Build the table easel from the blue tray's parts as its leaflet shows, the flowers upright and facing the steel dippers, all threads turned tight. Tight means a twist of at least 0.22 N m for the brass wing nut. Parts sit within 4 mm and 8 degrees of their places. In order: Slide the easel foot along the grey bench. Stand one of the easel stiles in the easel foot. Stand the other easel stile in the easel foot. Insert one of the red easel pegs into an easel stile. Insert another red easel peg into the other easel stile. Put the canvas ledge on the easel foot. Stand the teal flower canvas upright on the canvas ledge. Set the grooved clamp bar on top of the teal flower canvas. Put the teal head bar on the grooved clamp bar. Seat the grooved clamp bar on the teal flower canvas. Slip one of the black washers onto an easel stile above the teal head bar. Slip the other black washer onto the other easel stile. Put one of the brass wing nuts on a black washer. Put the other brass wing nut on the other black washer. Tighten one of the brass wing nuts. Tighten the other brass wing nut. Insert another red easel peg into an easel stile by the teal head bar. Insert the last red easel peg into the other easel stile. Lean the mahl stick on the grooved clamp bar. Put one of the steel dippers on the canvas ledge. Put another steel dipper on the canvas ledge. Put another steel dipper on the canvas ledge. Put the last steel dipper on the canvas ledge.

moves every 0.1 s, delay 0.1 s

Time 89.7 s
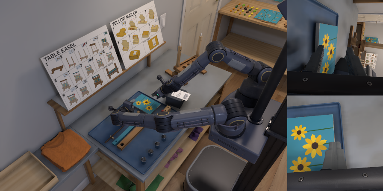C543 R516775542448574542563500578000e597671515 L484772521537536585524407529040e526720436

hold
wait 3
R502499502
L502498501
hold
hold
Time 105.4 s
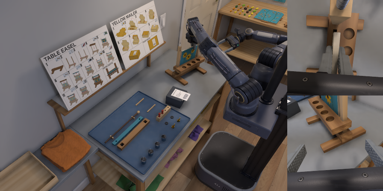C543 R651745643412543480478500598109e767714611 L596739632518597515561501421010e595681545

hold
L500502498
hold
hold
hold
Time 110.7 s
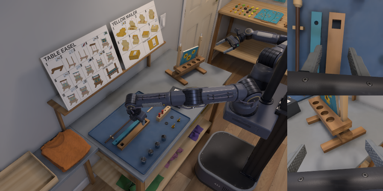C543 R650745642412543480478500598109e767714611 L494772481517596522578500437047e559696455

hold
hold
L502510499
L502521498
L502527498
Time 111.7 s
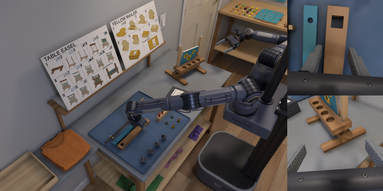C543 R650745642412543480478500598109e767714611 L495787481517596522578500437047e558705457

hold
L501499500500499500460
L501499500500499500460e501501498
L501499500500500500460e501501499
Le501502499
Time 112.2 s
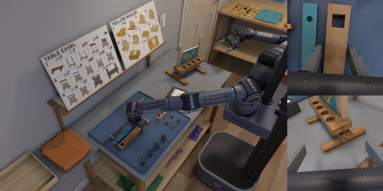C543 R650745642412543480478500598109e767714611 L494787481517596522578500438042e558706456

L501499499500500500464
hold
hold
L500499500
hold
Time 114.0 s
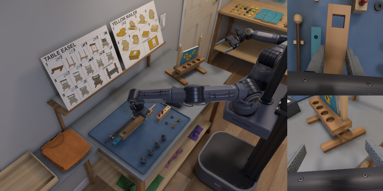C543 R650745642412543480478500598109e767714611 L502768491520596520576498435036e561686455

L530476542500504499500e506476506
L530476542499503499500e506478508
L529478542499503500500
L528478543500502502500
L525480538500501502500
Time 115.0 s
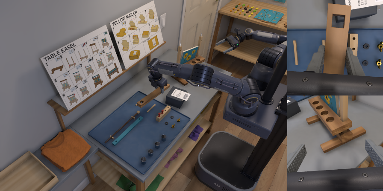C543 R650745642412543480478500598109e767714611 L529748530519597518572499431036e568665465

L531481536
L526484529501501499500e502494511
L519488521
L510494510
hold
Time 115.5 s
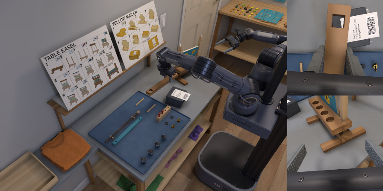C543 R650745643412543480478500598109e767714611 L542741545519596519571500430036e570662470

hold
hold
hold
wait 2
L500500498
hold
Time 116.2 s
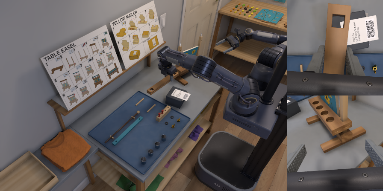C543 R650745643412543480478500598109e767714611 L542741545520596520571500430036e570662470

hold
hold
B500495500
B500483499
B499468499
B499459499
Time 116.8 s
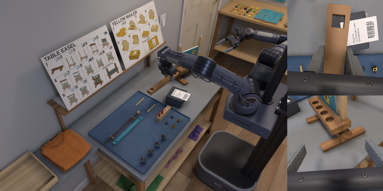C543 R653744645412543481478500598109e772714615 L544741548520596520571500430036e574662475

B499457499
B500468499
B500484500
hold
hold
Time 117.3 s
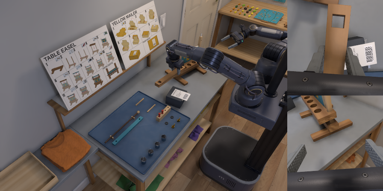C543 R664745659412542480478500598109e780714626 L555741562519596519571500429036e582662485

hold
hold
hold
hold
hold
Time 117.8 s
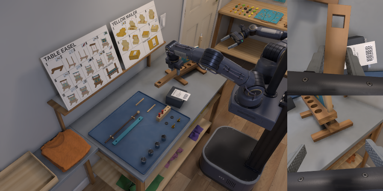C543 R664745658412543481478500598109e780714626 L555741561520596519571500429036e582662485

R497491490500501501500e503484498 L510491512500501500500
R494482481500503501500e504473495 L520483525500502499500
R491474474499505501500e506470492 L527478535500504499500
R489470470499505502500 L527478536501505498500
R488469466499505501500 L524481532501504497500
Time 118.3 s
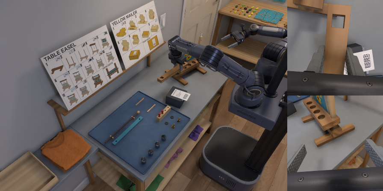C543 R660737650410541485483500599109e782702623 L563734572522596519568499427036e583660493

R488470467500505500500 L518486525501502497500
R488471468501505499500 L519486527501501497500
R488473470501505499500 L522484533501501497500
R491479476500504499500 L526481537
R494485482500503500500 L530478541
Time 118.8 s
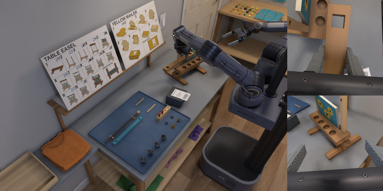C543 R654722634410543494493500600109e780681617 L574726588528594519565496424036e583660505

R498491491 L532476542501500501500
R500496496 L532477542501500502500
R500499499 L531478540500500502500e513501536
L532477540500501503500e515502540
L532477539500502503500
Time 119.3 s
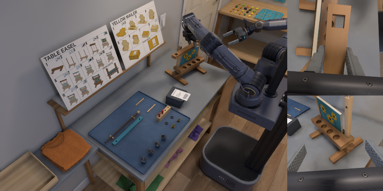C543 R652720631410543495495500600109e780678616 L591715610526595519565497424036e590659524

L530479536500502503500
L525485530500502502500
L518491521500501502500
L510495510
L503497502
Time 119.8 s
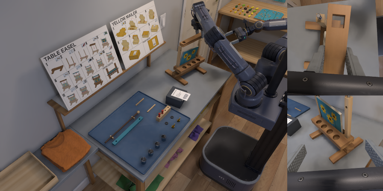C543 R652720631410543495495500600109e780678616 L604707626522596518563500422036e599660538

hold
L500499498
L499500500
L493501508
L486503516500500501500
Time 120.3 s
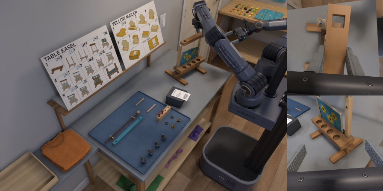C543 R652720631410543495495500600109e780678616 L603707627522596518563500422036e599661540

L487507516
L491511510
L496516504
L498520500
L500517498
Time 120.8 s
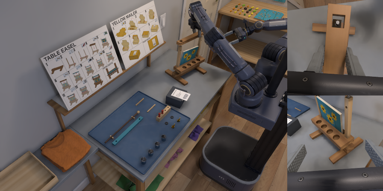C543 R652720631410543495495500600109e780678616 L598713634522596518563500422036e600667546

L500512498
hold
hold
hold
L501499498
hold
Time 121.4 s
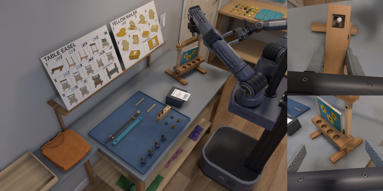C543 R652720631410543495495500600109e780678616 L598718633521596518563501422036e599668546

L500508499
L500523499
L500533499
L500533498
L500526498
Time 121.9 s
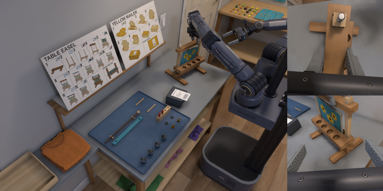C543 R652720631410543495495500600109e780678616 L598729634522596518563500422036e596671545

L500519499
L500512499501500500515
hold
L500501498
hold
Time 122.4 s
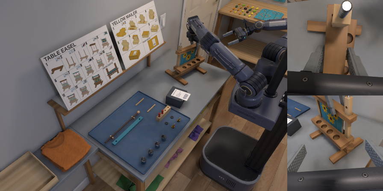C543 R652720631410543495495500600109e780679616 L598735634521596518563501422050e595672545

hold
hold
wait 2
L497486496e499499498
L495475494500500500486
L494472492
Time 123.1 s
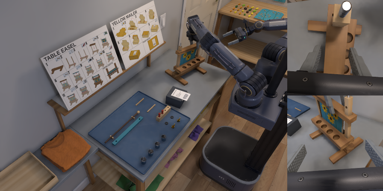C543 R652720631410543495495500600109e780679616 L597730633521596518563501422050e595671544

L496479490500501500500
L495486481500502499500
L493491469501502499500
L489496457501502499500
L486499450
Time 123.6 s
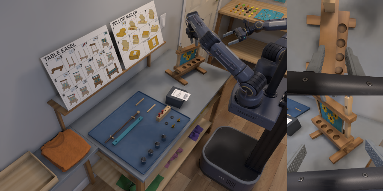C543 R652720631410543495495500600109e780679616 L593724621522596519561501421036e591664532

L483504448
L479509450499499499500
L476514454499498499500e488498462
L473517457499497499500e489501465
L470520460499496499500e490504470
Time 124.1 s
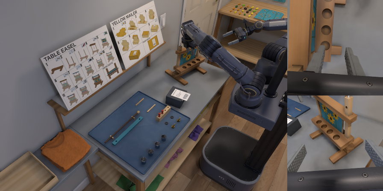C543 R652720631410543495495500600109e780679616 L582729596523596518562500422036e584660510

L467522463500495499500e491507473
L464524468501495500500e490511477
L463526471501495500500
L463526475501496499500
L465524478502497499500
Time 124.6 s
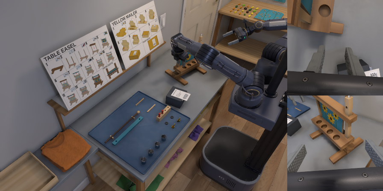C543 R652720631410543495495500600109e780679616 L563742581523595521569500428036e579666498

L472519483
L480514488501498500500
L490507494
L496502497
hold
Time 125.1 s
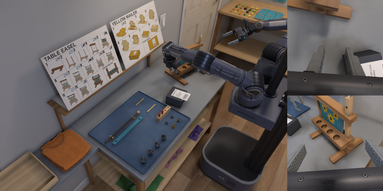C543 R652720631410543495495500600109e780679616 L553749576523594524571500429036e576671496

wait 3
L501499500
hold
L501499500
hold
hold
L501499499
B500504500
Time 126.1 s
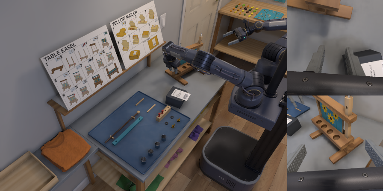C543 R652720631410543495495500600109e780679616 L553749576523595523571500429036e576671496

B500514500
B500529499
B499543499
B499553500
B499558500
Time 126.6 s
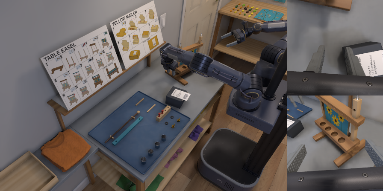C543 R644720621410543495495500600109e770678603 L545749565523595523571500429036e566671483

B500559499
B500555499
B500548500
B499534500
B500519500
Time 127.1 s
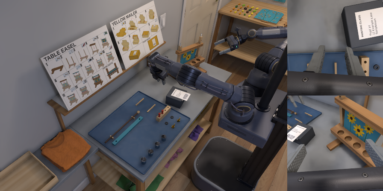C543 R626720598410543496495500600109e754679582 L527749543523594524571500429036e550671463

hold
hold
hold
hold
hold
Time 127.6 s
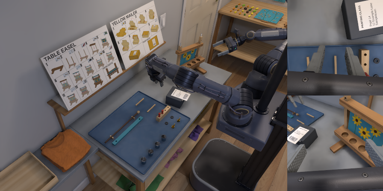C543 R625720597410543495495500600109e753679581 L526749541523595523571500429036e549671461

hold
hold
L491504486500499500500
L480508472500498499500
L473511461499497499500
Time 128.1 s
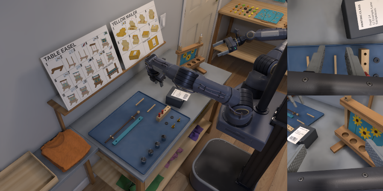C543 R625720597410543495495500600109e753679581 L524750538523595523571500430036e548672458

L473512461498497498500
L478510468498497498500
L482508475499498498500
L481509473499499498500
L476512467499499498500
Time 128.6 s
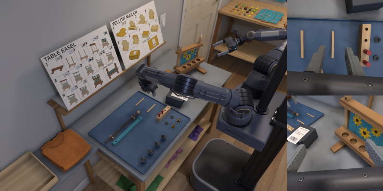C543 R625720596410543495495500600109e753679581 L511755522525594522574496433036e546677452

L471515461500498498500
L469516459501498499500
L468517457502498500500
L469517457502498501500
L471518460503498502500
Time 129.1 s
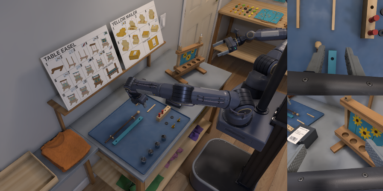C543 R625720596410543495495500600109e753679581 L495764501527593524576495435036e543687447

L472517463503498502500
L478515470502499502500
L484513478501499502500
L492507489
L498502496
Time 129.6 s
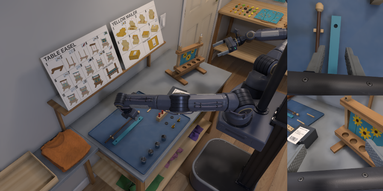C543 R625720596410543495495500600109e753679581 L483772486524593529578500437036e541697445

L501499500500500500500
hold
hold
L501510500
L500521500
L500526499
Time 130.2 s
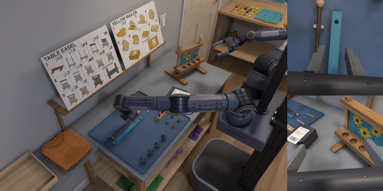C543 R625720596410543495495500600109e753679581 L483775486524593529578500437036e541700446

L500524499e499519501
L501522499
L501520500
L501511500
L501503500
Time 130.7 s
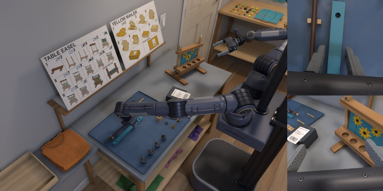C543 R625720596410543495495500600109e753679581 L483787485524593529578500437036e540708447

hold
L501499500500500500464
hold
hold
hold
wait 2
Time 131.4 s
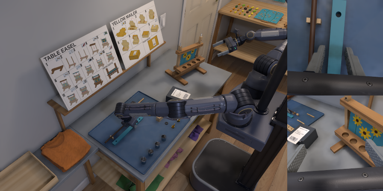C543 R625720596410543495495500600109e753679581 L483787486524593529578500437027e540708447

hold
hold
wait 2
L501484499
L501469499
L501465500
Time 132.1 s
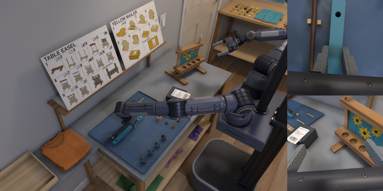C543 R625720596410543495495500600109e753679581 L483781485524593529578500437023e541704446

L503471503
L510474511500502500500
L518473521500504500500
L526471530500504500500
L530469536500504499500
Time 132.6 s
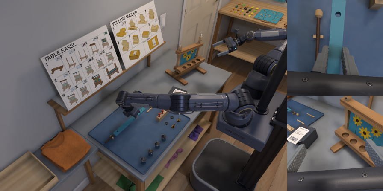C543 R625720596410543495495500600109e753679581 L489767493524593528575500434023e543691444

L532469538499504500500
L531470539499504500500e507474507
L528474533e506479506
L524478529500501501500e505483506
L521481525
